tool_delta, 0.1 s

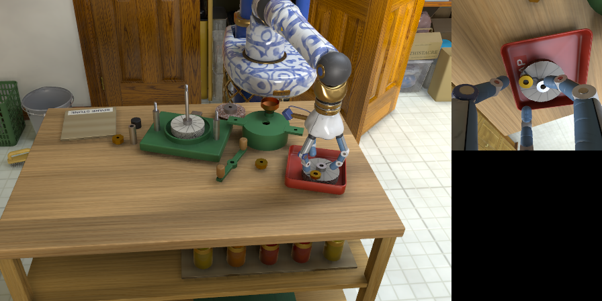R 244 687 902, 0 100 0, 78 0 63, 60, tips 0 -38 146, 33 19 147, -33 19 147. Base. Camera 761, 1 59 81, 100 -2 0

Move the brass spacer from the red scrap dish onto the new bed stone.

R500500500500500500543t500474504i524514503m476514503 B500500500
